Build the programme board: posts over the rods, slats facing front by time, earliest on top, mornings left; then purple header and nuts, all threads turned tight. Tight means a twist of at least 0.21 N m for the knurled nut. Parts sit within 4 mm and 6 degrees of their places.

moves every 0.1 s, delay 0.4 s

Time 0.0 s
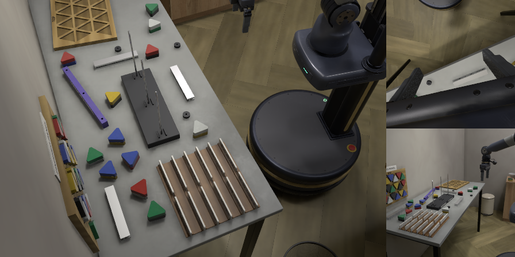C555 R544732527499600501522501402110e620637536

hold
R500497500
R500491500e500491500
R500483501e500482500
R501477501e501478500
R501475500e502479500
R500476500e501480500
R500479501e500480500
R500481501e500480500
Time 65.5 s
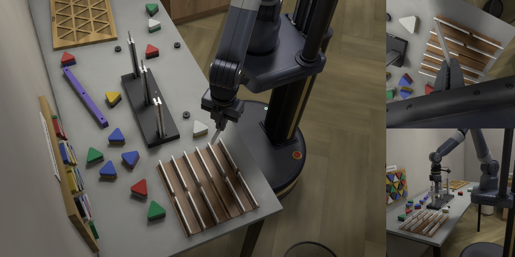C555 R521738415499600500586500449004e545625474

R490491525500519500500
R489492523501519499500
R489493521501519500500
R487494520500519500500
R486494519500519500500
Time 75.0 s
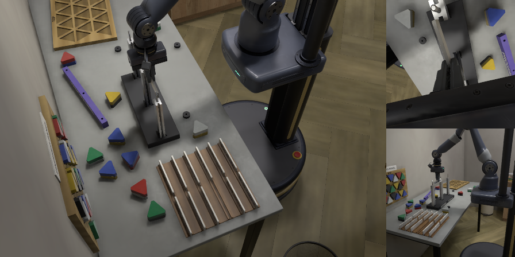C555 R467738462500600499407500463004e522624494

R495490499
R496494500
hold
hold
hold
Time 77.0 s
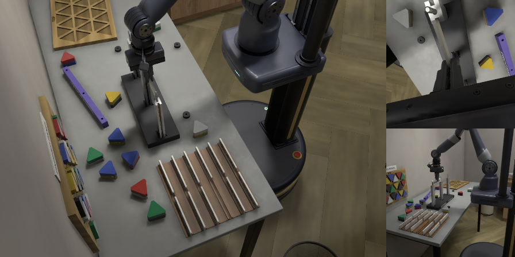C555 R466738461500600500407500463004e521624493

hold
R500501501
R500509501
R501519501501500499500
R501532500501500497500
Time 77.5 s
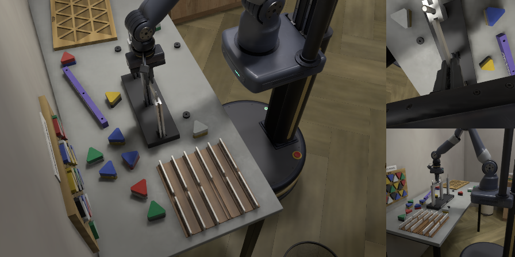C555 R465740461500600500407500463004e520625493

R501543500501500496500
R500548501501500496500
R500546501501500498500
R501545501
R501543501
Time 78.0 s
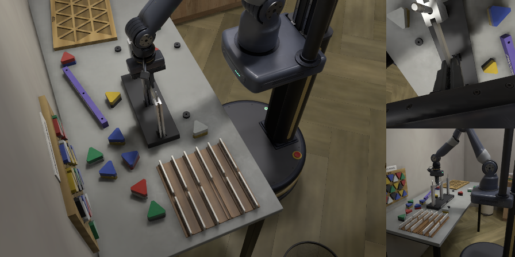C555 R466748461502600501407502463004e515629490

R501536502
R501527501
R501518501
R501513501
R501506501
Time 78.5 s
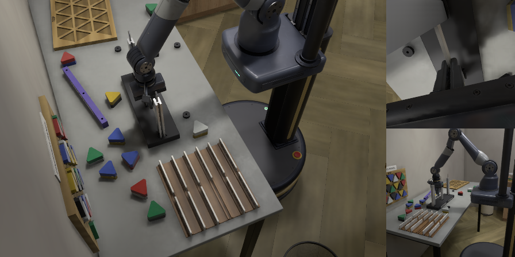C555 R465774461506600502407506464004e501644482

hold
hold
R501499501500500500500
hold
hold
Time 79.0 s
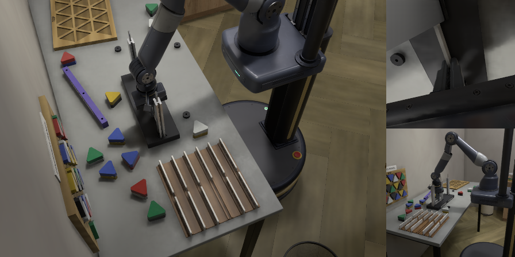C555 R465784461506600502407506464004e496650479

hold
R501499501500500500512
R501500501
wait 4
R500495501
R501485501
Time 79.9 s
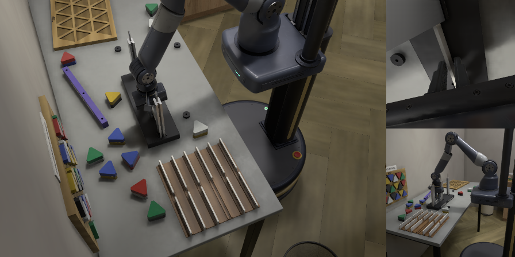C555 R466784461506600502407506464016e496651479

R501472501
R500458500
R500449500
R501448501
R506456503
R517470508
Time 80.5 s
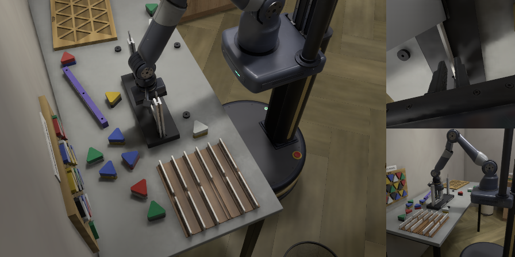C555 R466776461506600502407506464016e499646481

R530483513
R541491517
R547495516
R546499507
R540503493
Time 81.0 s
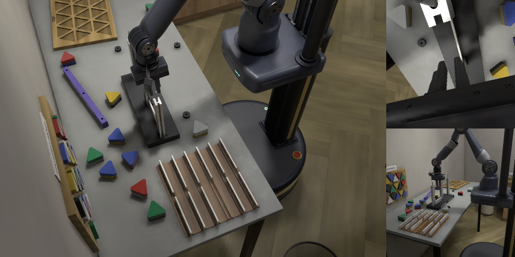C555 R470754463505600502407506464016e513631488

R535508475
R531512462500499500500
R530514456500499501500
R530513456
R530513456
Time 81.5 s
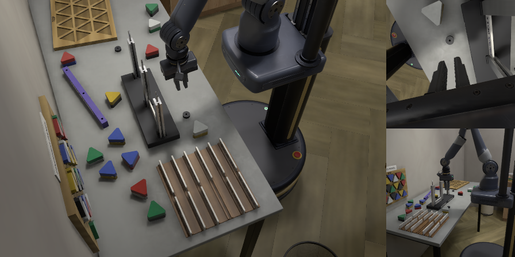C555 R494753465505600502407505464016e526623491

R529513456499500500503
R529513456499500501500
R530513455
R529513456499499501500
R529514456
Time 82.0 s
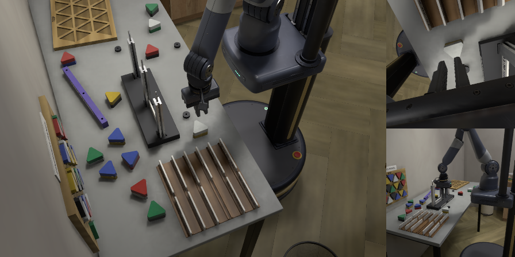C555 R510760441504600502407504463016e531628475

R529513456498500500500
R529513456498500500500
R529512457499499501500
R529513457
R528513458
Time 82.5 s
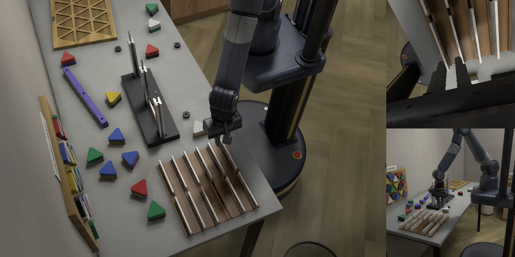C555 R526768416502600502408502462019e539636459

R523513465499500500500
R515514478
R507513490
R502507497499500500500
R501501499
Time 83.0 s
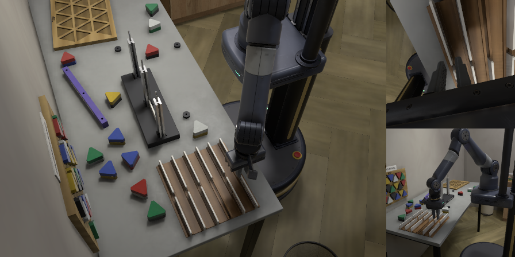C555 R541775392501600501408501461019e548649444

hold
hold
hold
hold
R499499501
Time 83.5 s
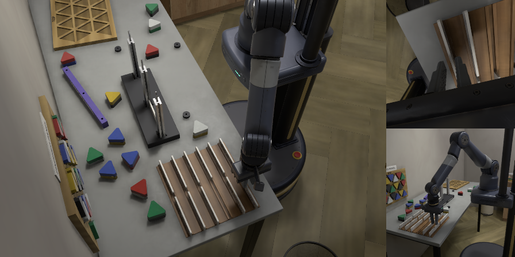C555 R544780388500600500408500461019e551655440

hold
hold
R500499501
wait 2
R500506501
R500515501499500501500
R500520501
R501519501
R501512501
hold
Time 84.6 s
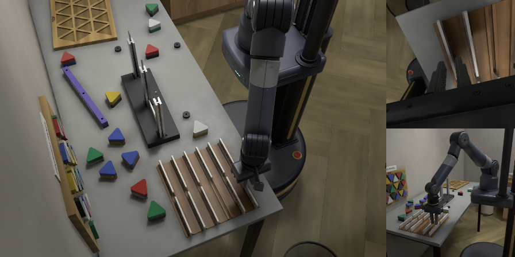C555 R544781388501600500408500461019e551655439

hold
R500499501500500500481
hold
hold
hold
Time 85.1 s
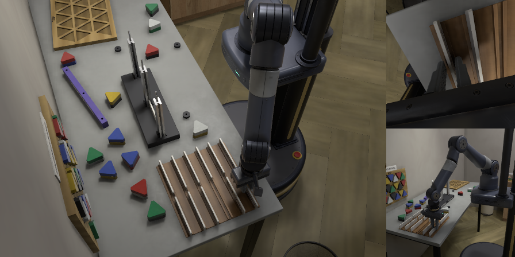C555 R544789388500600499408499461019e551661436

hold
hold
R500488501
R499475501
R498462504500497500500
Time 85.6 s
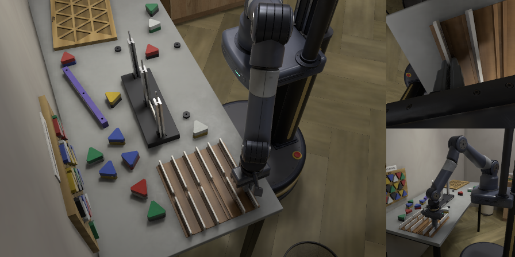C555 R544788388500600499408499461004e551661436

R495455509500493500500
R491456516500489500500
R488465521500485500500
R487469524500482500500
R487470526500481500500
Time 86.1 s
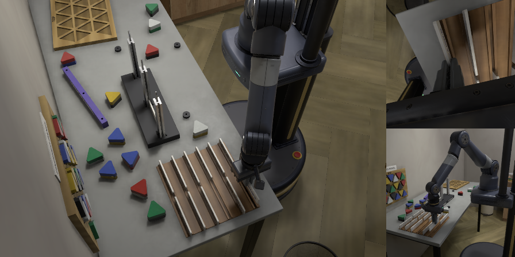C555 R543776389500600499409499458004e551654440

R486471526500481500500
R486471527500481500500
R486474528500481500500
R486476529500481500500
R486478529500481500500
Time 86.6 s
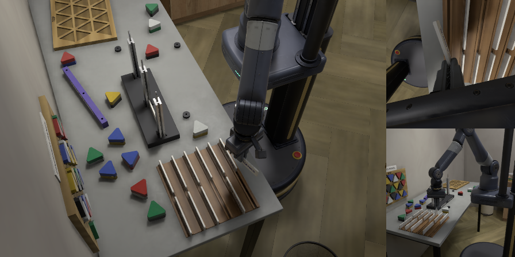C555 R537758401500600499426499433004e549637455

R485479531500481500500
R486481532501481500500
R486483532501482500500
R486485534500481500500
R486487535500481500500
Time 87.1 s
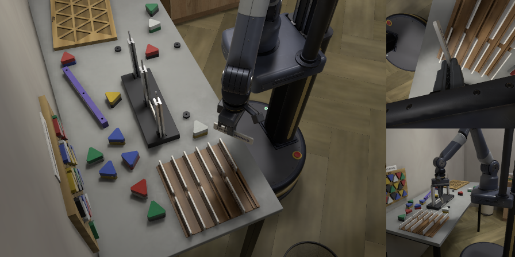C555 R529745416500600498455499411004e547626471

R486487535500481501500
R486487534500482501500
R485487535500481500500
R485488535500481500500
R486488534500481500500
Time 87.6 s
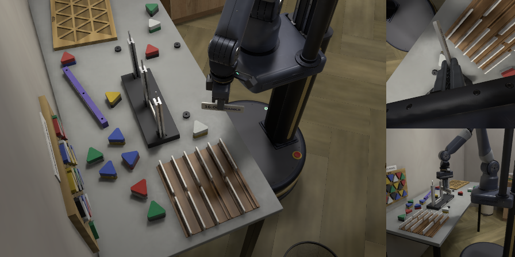C555 R522737434501600499489499401004e547618487

R487487534501481500500
R486487535501481500500
R485487535500481500500
R486487535500481501500
R486487535500481501500
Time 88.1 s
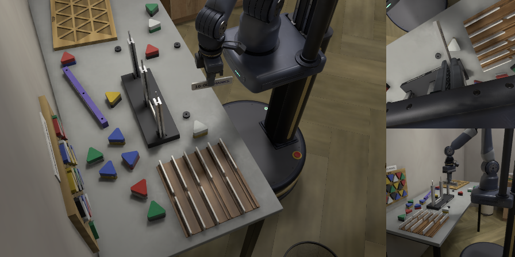C555 R514730452501600498524498403004e550614502

R486488535500481500500
R485488534500481500500
R484488532501481501500
R483489531501481501500
R481491528500481500500
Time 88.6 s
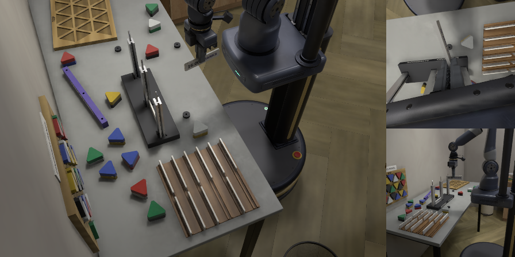C555 R507723471501600499557498418004e557612513

R480492525500481500500
R478494522500481501500
R477496518500481501500
R475498515501481500500
R473500513501481500500
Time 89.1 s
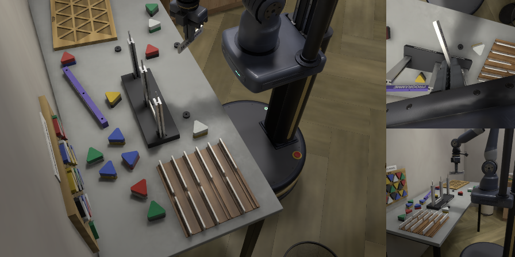C555 R498717488501600499582498442004e562612517

R471502510500481501500
R470503507499481501500
R469504503500481501500
R467506500500481501500
R466507498500481501500
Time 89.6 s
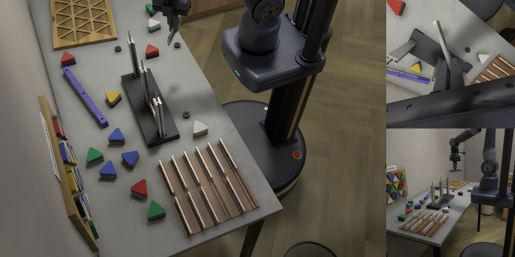C555 R485716497501600500597499475004e555613515

R465508497500481501500
R465508496500482500500
R466508495499483500500
R472507496499485501500
R481504498500490501500
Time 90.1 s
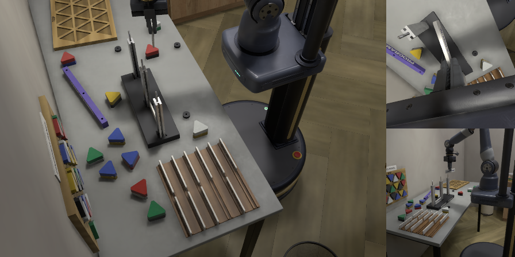C555 R467719498500600500599500511004e538615512

R491501499500495501500
hold
hold
hold
hold
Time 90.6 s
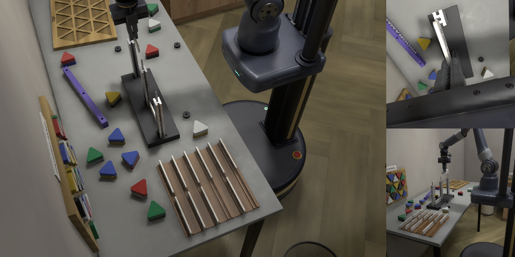C555 R452723496500600500593500536004e523620509

R501500500
hold
R501500500
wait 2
R503508497
R505517494
R504526496
R502529499
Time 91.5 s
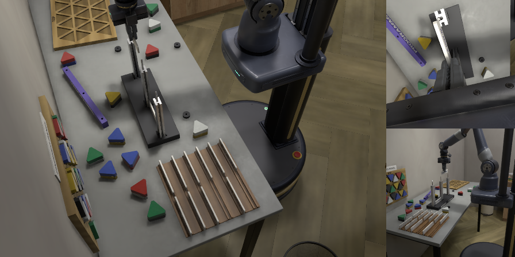C555 R452723495500600500593500536004e523621509

R500525501
R500517501500500501500
R501516501
R501519500500500502500
R501531500499500503500
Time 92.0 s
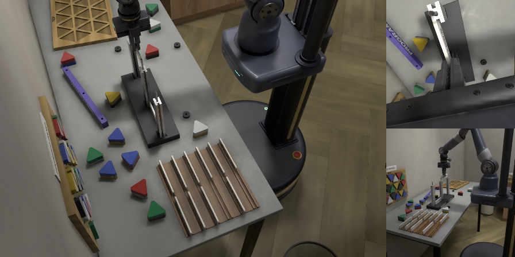C555 R453735493500600500593500537004e519623507

R501543501498500504500
R501549501498500504500
R501549501499500503500
R501548501
R501546501
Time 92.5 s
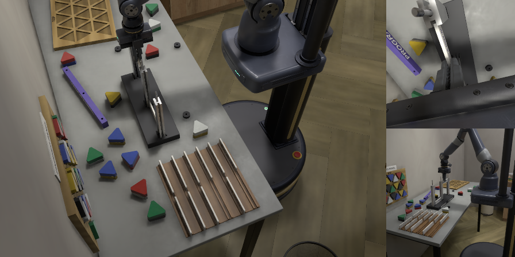C555 R453748493497600499593504537004e512627506

R501538501
R502531501
R502522501
R502514501
R502506501
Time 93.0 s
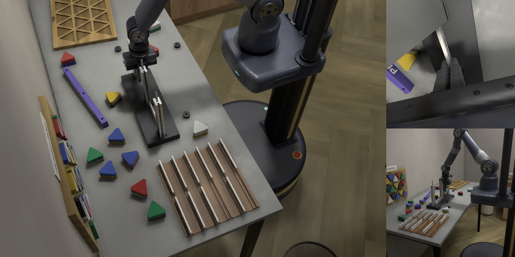C555 R453774493493600497593507537004e497640503

hold
hold
R501499501500500500500
hold
hold
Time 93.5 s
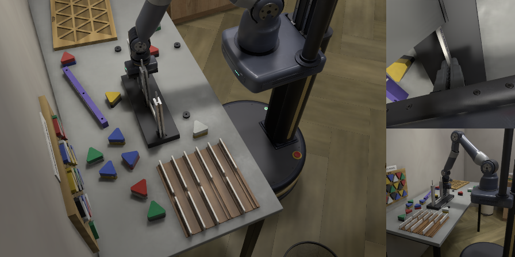C555 R453783493493600497593508536004e490647502

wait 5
R501500500500500500512
hold
R501500501
R501500501
hold
hold
R501497500
R501487500
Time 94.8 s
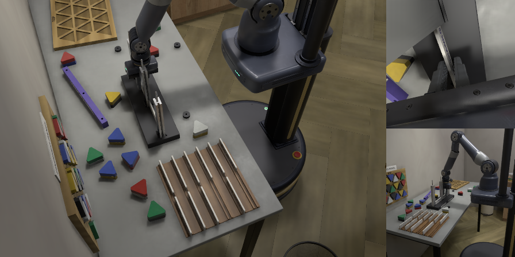C555 R453783493493600497593508536016e490647502

R503479501
R511478505
R521482509
R535487515
R544493517
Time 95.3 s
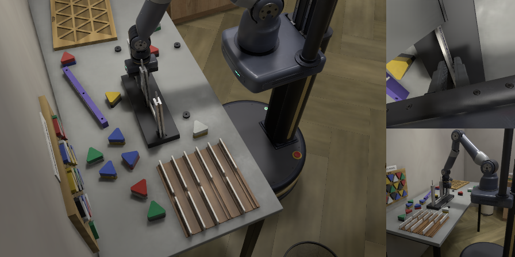C555 R453780493493600497593508536016e492646502

R546495512
R543497501
R535499482501500499500
R529500464
R525501454
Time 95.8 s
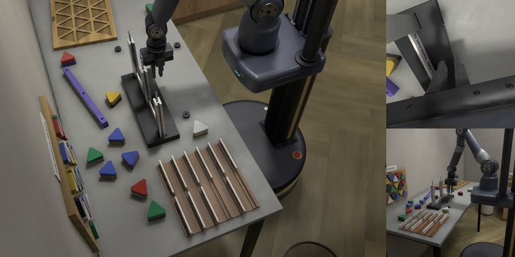C555 R470773499493600497593508536016e501635505

R524502452500499499500
R524502452500499498500
R524501450500500498503
R524501450
R524502451
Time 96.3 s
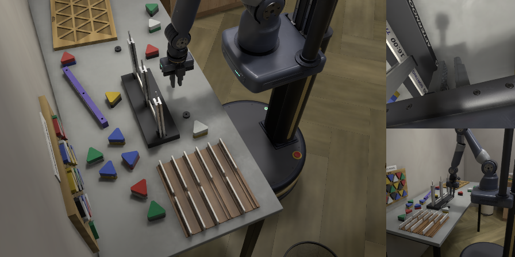C555 R487773484493600498593507537016e508632495

R523502451500499499500
R524502450
R524502451
R523502452499500498500
R523501451
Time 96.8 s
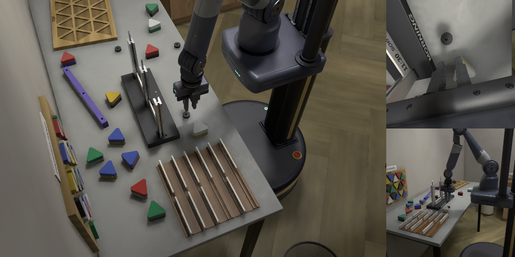C555 R500774457495600499593505537019e518634476

R523501452500500499500
R523501452500499499500
R523502451
R524502451
R524501451500500498500
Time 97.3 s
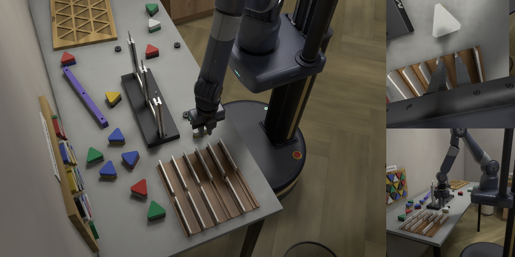C555 R512775429497600499593503538019e529638461

R523501452
R522501453
R523501455500499499500
R521503459
R514508472
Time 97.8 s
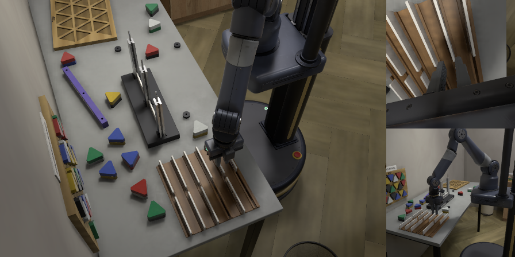C555 R525776402499600500592501538019e539646449

R507511486
R502507496
hold
R500499501
hold
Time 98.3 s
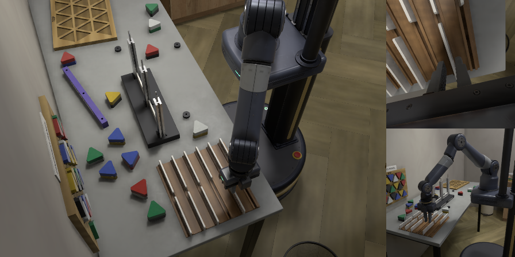C555 R535779382500600501592500539019e546658439

hold
hold
R499499501
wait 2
R500501502
R500508502
R499516501499500500500
